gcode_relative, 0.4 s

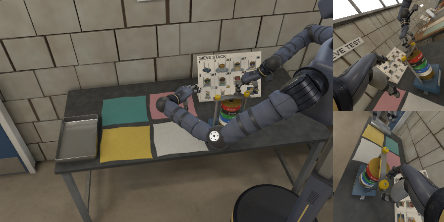R 410 -78 285, 0 -1 -100, 87 50 0, 52, tips 15 14 124, 23 82 125, 6 80 125, -10 40 66, -21 39 59. L 554 203 327, 2 -57 -82, -3 82 -57, 96, tips 15 12 123, 21 -106 124, 4 -106 125, -13 -107 122, -28 -104 102. Base. Camera -143 1088 1324, 51 -51 -69, -73 -69 -3

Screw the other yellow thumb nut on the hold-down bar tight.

T1 G91 G1 X0.0 Y-0.1 Z5.6 A-0.3 B0.3 C7.2 S50.2
T1 M100 (index) -3.2 0.8 0.5
T2 G91 G1 X-0.1 Y0.4 Z0.0
